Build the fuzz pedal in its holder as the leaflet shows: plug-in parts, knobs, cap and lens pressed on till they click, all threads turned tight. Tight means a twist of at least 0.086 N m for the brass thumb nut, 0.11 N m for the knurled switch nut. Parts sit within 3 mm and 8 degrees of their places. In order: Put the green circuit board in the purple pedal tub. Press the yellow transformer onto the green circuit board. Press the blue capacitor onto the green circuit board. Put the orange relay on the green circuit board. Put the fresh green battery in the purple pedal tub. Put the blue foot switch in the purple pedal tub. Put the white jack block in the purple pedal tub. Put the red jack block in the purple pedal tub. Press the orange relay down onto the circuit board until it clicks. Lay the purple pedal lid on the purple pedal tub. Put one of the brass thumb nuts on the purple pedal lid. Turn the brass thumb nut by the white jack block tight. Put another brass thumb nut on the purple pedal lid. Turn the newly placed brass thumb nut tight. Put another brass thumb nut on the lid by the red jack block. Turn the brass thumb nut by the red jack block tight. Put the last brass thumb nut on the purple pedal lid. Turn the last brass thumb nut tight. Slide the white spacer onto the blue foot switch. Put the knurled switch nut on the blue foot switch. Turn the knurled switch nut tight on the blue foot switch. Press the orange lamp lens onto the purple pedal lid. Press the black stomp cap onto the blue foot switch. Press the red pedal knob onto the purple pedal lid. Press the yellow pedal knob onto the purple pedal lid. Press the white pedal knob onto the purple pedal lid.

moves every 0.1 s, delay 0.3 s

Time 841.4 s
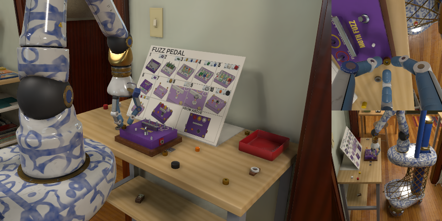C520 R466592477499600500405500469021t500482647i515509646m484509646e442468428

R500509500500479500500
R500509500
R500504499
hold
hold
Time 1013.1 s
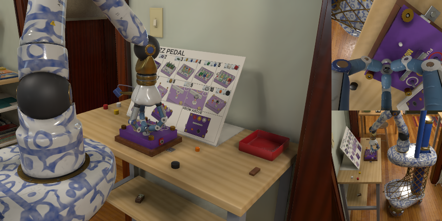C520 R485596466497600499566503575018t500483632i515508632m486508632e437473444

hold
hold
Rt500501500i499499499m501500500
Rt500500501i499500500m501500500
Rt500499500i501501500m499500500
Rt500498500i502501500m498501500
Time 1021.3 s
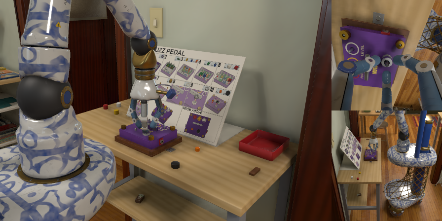C520 R485592466500600500412500452028t500478647i519511646m481511647e446468428

hold
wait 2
Rt500505500i496498500m505497500
hold
Rt500505500i496498500m505497500
Rt500502500m502499499
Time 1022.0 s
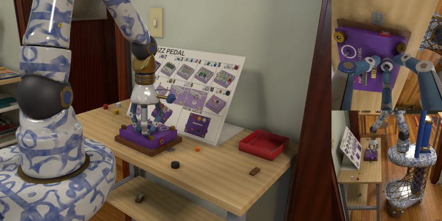C520 R485595466499600500412500452028t500478647i519511646m481511647e447469431

Rt500504498i495498498m506497497
Rt500507496i491495495m510494494
R500500500500512500500t500507496i491495495m510494494
R500499500500534500500t500508496i490494495m511493494
R501499500500549500500e493500505
R500499500500554500500t500509496i489494494m511492494
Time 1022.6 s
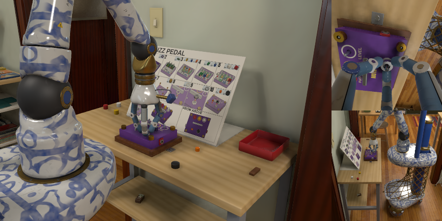C520 R485595466499600500412500452017t500484646i515509646m486508646e447469431

R500499500500555500500t500510495i488493493m513491492
R500499500500555500500t500512495i486492492m514490492
R500499500500555500500t500512494e490502508
R501499500500555500500
R500499500500555500500m513489491
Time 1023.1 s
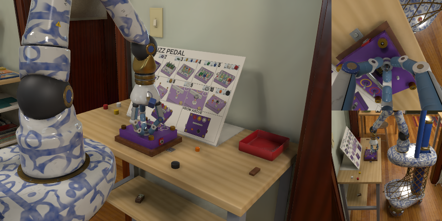C520 R485595466500600501410499544016t500484646i514508646m487509646e444469434

R500499499500555500500e489503510
R500499499500554500500
R500499500500554500500
R500499500500555500500e486507513
R500499500500555500500
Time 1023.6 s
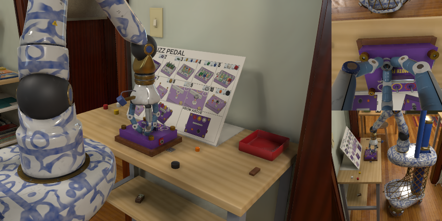C520 R485595466500600501492499600016t500484646i514508646m487508646e438471439

R500499500500554500500e483510516
R501499499500555501500
R500499500500555500500
R500499500500554500500e480514519
R500499500500554500500
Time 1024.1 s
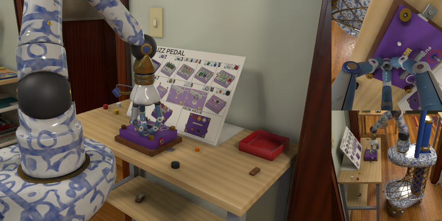C520 R485595466501600500575500566016t500484646i514508646m487508646e431474445

R500499500500555500500
R500499500500555500500i487492492m513489492e482519520
R500499500500555500500
R500499500500554500500
R500499500500554500500e485523518
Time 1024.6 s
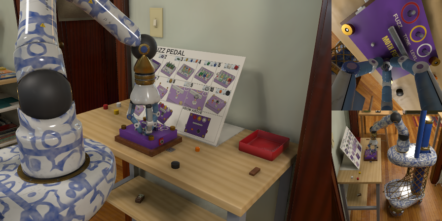C520 R485595466500600500595500469016t500484646i514508645m487508646e421482456

R500499500500555500500
R500499500500555500500
R500499500500555500500
R500499500500555500500e490524514
R500499500500542500500
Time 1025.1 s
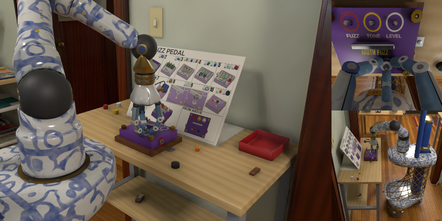C520 R485595466500600500512500401016t500484646i513508645m486508646e412497467

R501499500500520500500
hold
Ri488491493m513488492
R500498500500500500500
hold
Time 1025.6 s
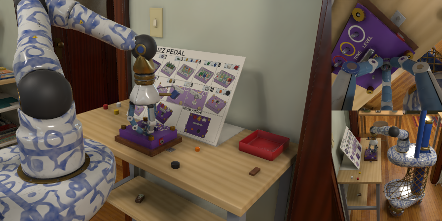C520 R485595466500600500446500416016t500484646i513508645m486508646e409504472

hold
Rt500506497i494495496m507494496
Rt500501500i499500500m501500500
Rt500499500i501501500m499500500
Rt500499500i501501500m499501500
Rt500498499i502501499m498500499
Rt500497499m498501499
Rt500498500i502501500
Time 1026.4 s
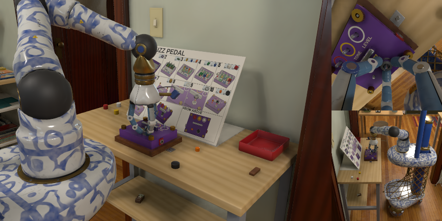C520 R485595466500600500446500416020t500482647i515509646m484509647e409504472

Ri501500500
Rt500499501i502500501m498501501
R500499500i502501501m498501500
R500496500t500499500
R500492500
R500491500500487500500
R500495500500466500500
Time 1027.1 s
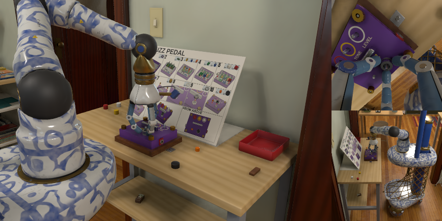C520 R485595466500600500446500416026t500479647i518510646m481510646e409503471

R501499500500451500500e507480488
R501500500500446500500
R500500500500445500500
R500499499500445500500e511477482
R500499499500445499500
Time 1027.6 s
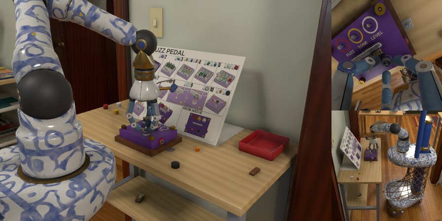C520 R485592466500600500486500401027t500478646i518511646m481510646e410497467

R500500500500445500500
R500500500500445500500e516479481
R500499500500446500500
R500499500500446500500
R501500500500445500500
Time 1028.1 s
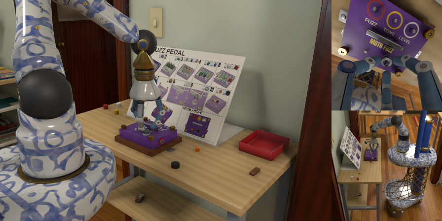C520 R485592466500600500578500438027t500478646i518511646m481510646e418484457

R500500500500445500500e517486480
R500499500500446500500
R500499500500446500500
R500500500500445500500
R500500500500445500500e514493486
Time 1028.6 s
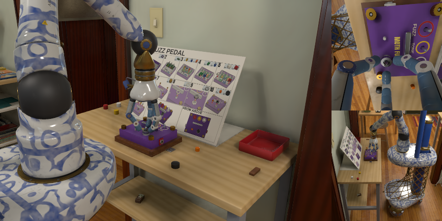C520 R485592466500600500593500536027t500478646i518511646m481510646e428475446

R500499500500446500500
R500499500500446500500
R500500500500445500500
R500500500500445500500e508498493
R500500500500446500500
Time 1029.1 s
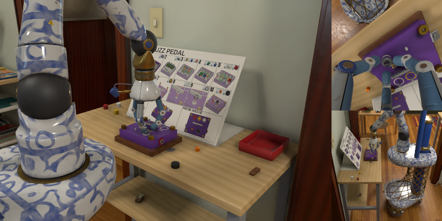C520 R485592466500600500507500600027t500478646i518511646m481510646e438470435

R500500500500446500500
R500500500500445500500
R500499500500445500500
R500500500500445500500
R500500500500445500500
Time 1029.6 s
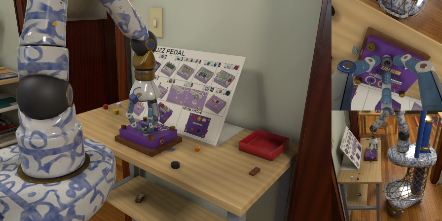C520 R485592466500600500424500565027t500478646i518511646m481510646e442469432

R500500500500446500500
R500502500500458500500
R500508500500480500500
R500510499500495500500
hold
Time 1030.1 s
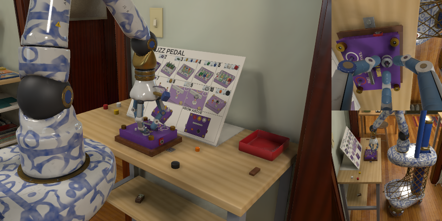C520 R485592466500600500408500460027t500478646i518511646m481510646e446468429

hold
hold
Rt500505500i496498500m504498500
hold
Rt500505500i496497500
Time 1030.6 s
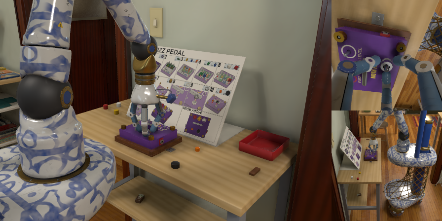C520 R485595466500600500413500451027t500478646i518511646m481510646e447469431

Rt500504500i497498500m504498500
Rt500502499i497498499m503499499
Rt500506497i492495496m508496496
Rt500510494i487493492m513492492
Rt500511495i486493492m514492492
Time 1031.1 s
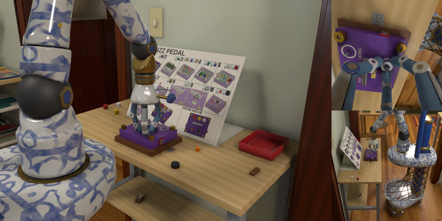C520 R485595466500600500413500451018t500483647i515509647m484509647e447469431

R500500501500512500500t500510495
R500499501500534500500
R500499500500550500500t500510495m514491492e492501505
R500499500500554500500i486494492
R500499500500555500500m514490492
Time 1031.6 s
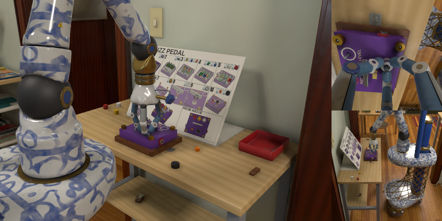C520 R485595466499600500404499473016t500485646i513507646m486509646e447469432

R500499500500555500500i485494492
R500499500500555500500e491501509
R500500500500555500500
R500499501500555500500
R501499500500555500500
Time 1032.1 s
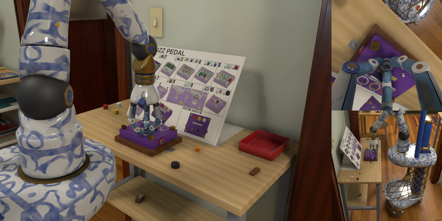C520 R485595466500600500428499569015t500485646i513507646m486509646e442470435

R501500500500554500500e487505512
R501499500500554500500
R501499500500555500500i485495492m513489492
R501499500500555500500e484508516
R501499500500555500500
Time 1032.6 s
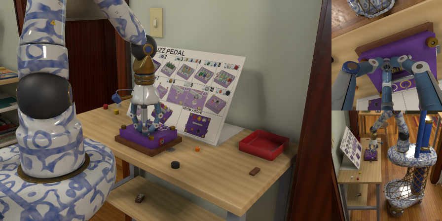C520 R485595466500600500522500598015t500485646i514507646m486508646e436472441

R501499500500555500500
R501499499500555500500e481513518
R500499499500554500500
R500499499500554500500
R500499499500555500500e481519521
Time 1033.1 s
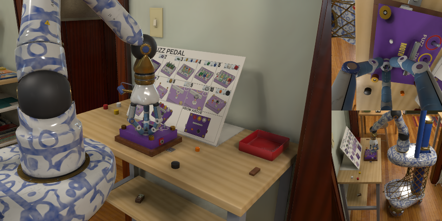C520 R485595466500600500595500531015t500484646i513507646m485508646e427477450

R500499499500555500500
R500500499500555500500
R500499499500555500500e485523519
R499499499500555500500
R499499499500554500500
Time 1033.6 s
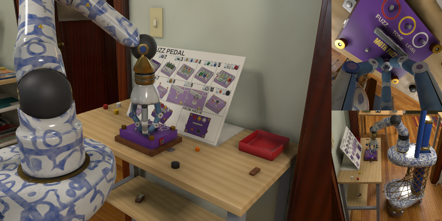C520 R486595466501600500575499434015t500484646i513507645m485507646e418487460

R500499500500554500500e489523516
R500499500500555500500
R500499500500555500500t500511495i486496493m515491491
R500499500500543500500e494518510
R500499500500521500500
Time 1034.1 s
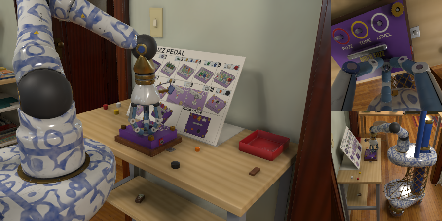C520 R486595466500600499492499400015t500484646i513507645m485507646e412497468

hold
hold
hold
hold
hold
R499498500
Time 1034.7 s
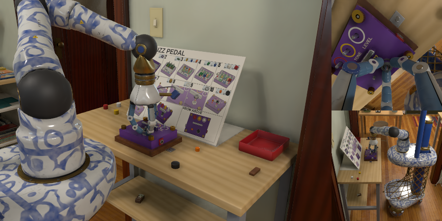C520 R486595466500600499445500416015t500485646i513508646m485508646e409504472

hold
hold
Rt500508496i489496494m511492493
Rt500503499i496499498m504497498
Rt500499500i501500500m499500500
Rt500499500i501501500m499501500
Rt500498500i501501500m499501500
R500499500t500498500i501501500m498501500
Rt500498500i502501500m498501500
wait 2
Rt500499500i501501500
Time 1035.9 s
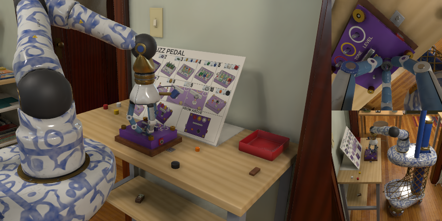C520 R485595466500600499446500416021t500482646i516509646m483509646e409504472

Rt500498500i502501500
R500499500m499501500
R500498500
R500494500
R500491500500496500500
R500493500500477500500
R500497500500457500500e506481488
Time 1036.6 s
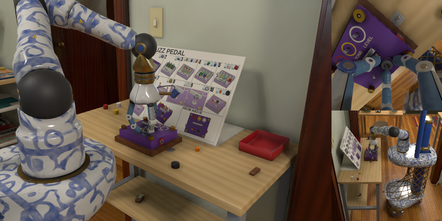C520 R485594466500600499446500416027t500479646i519511646m481511646e408504471

R501499499500447500500
R500500500500445500500e510477484
R500500500500445500500
R500500500500445500500
R500499500500445500500e514478481
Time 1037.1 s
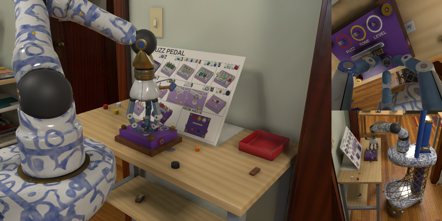C520 R485592466500600500507500400028t500479646i519511646m481511646e412494465

R500499500500445500500
R500500500500446500500
R501500500500446500500e517482479
R500499500500445500500
R500499500500445500500
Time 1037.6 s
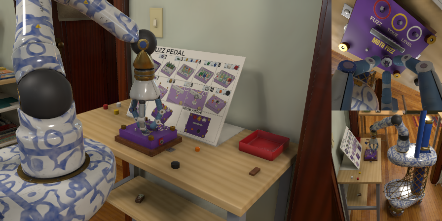C520 R485592466500600500585500447028t500479646i519511646m481511646e418483456

R500500500500446500500e518486481
R500500500500446500500
R500499500500445500500
R500499499500445500500e515492485
R500500500500446500500
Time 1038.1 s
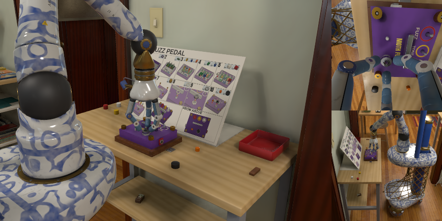C520 R485592466500600500584500554028t500479646i519511646m481511646e430473442

R500500501499446500500
R500500500500445500500
R500500500500445500500
R500499500500446500500e507498492
R500499500500446500500
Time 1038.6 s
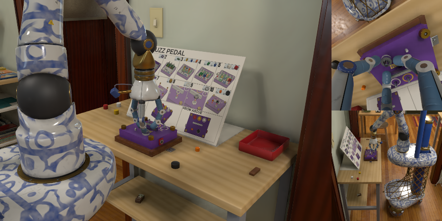C520 R485592466500600500507500600028t500479646i519511646m481511646e437470436

R500500500500445500500
R500500500500445500500
R500500500500446500500
R500500499500446500500
R500500500500445500500
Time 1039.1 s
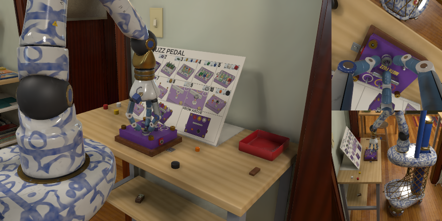C520 R485592466500600500418500557028t500479646i519511646m481511646e442469431

R500500500500449500500
R500505500500468500500
R500510499
R500508500
hold
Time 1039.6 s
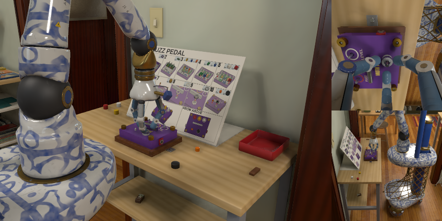C520 R485592466500600500411500455028t500479646i519511646m481511646e446468429

R500500499
hold
hold
hold
R500500500
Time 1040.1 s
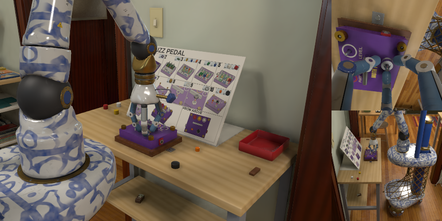C520 R485595466500600500412500452028t500479646i519511646m481511646e447469431

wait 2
Rt500505500i496498500m504498500
R500500500
Rt500505500i496498500m504498500
Rt500503500i496498500m504498500
Rt500503499i496497498m505497498
Rt500507496i492495495m509495495
Rt500509495i489494493m511494493
Ri489494494
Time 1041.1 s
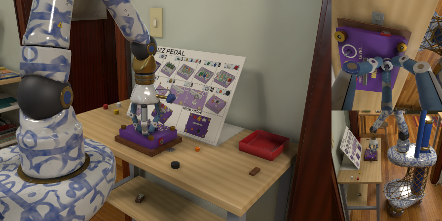C520 R485595466500600500412500452019t500483647i515509647m484509647e447469431

R500500500500512500500
R500500500500534500500
R500499500500549500500t500508496i488493494m511494495e493500506
R500499500500554500500t500510496i487493493m512493494
R500499500500555500500t500511495i485492492m514492493
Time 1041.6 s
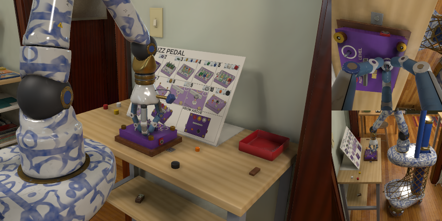C520 R485595466500600500409500458016t500485646i514508646m486508645e447469431

R500499500500555500500
R500500500500555500500e490503508
R500500500500555500500
R500499501500555500500
R500499500500555500500e488503511
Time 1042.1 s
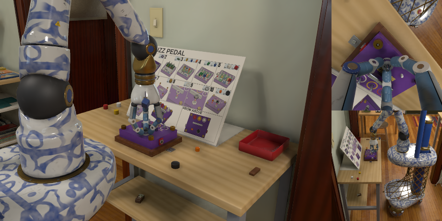C520 R485595466500600500421500561016t500485646i515508646m487508646e442470435

R500500500500554500500
R500500501500554500500
R500499501500555500500e485507513
R500499501500555500500
R500500501500555500500e483510517
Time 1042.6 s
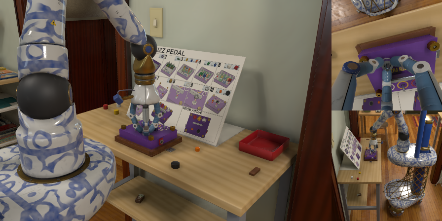C520 R485595466500600500512500599015t500485646i515507646m487508646e436472441

R500500500500555500500
R500499500500554500500e481513519
R501499500500554500500
R501500501500555500500
R501500501500555500500e482519520
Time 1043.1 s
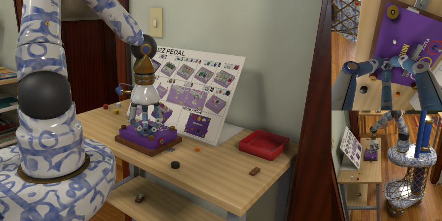C520 R485595466500600500587500549016t500485646i514507646m486507646e429476448

R501500500500555500500
R501500500500555500500
R501499500500555500500e484522520
R500499500500554500500
R500500500500554500500
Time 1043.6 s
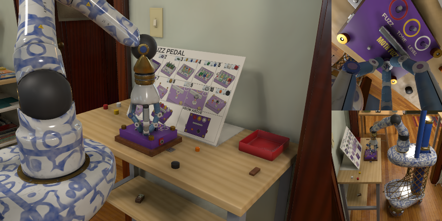C520 R485595466500600500581500442015t500485646i514508646m486507646e417488460

R500500499500555500500
R500499499500555500500e489524515
R500499500500555500500
R500500500500542500500
R500499499500520500500
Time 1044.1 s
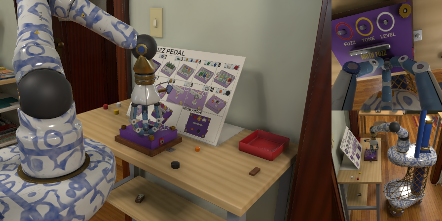C520 R485595466500600500502500400015t500485646i514508646m486508646e412497468

hold
Rt501509495i487494493m510494494
hold
hold
hold
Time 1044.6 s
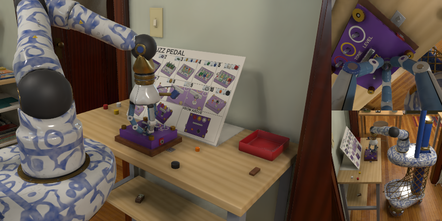C520 R485595466501600500446500416016t500485646i514508646m486508646e409504472

R500499499
hold
R500499499500501500500
hold
Rt501510495m512495494
Rt501512494i485493491m514494492
hold
